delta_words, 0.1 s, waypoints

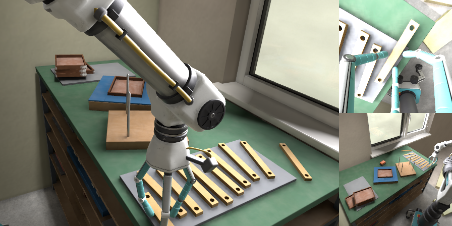R 23 464 446, 0 100 0, -85 0 -53, 39, tips 0 -26 199, 22 13 200, -23 13 200. Base. Camera 1290, 4 44 90, 100 -8 0

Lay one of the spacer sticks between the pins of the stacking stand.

R down 5 ccw 1 open 1t500500500i500500500m500500500 B500500499
